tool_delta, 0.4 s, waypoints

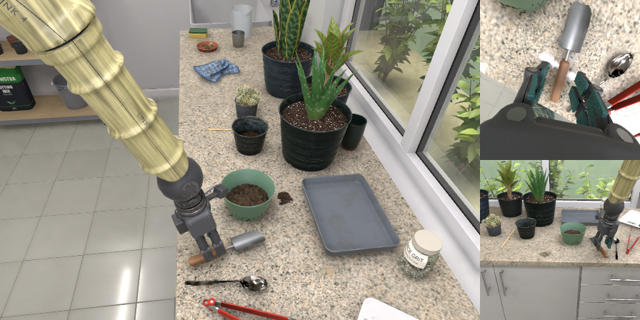R -69 690 514, 18 98 8, 42 0 -91, 49. Camera 1603, 0 65 76, 100 0 0

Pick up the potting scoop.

R492503536
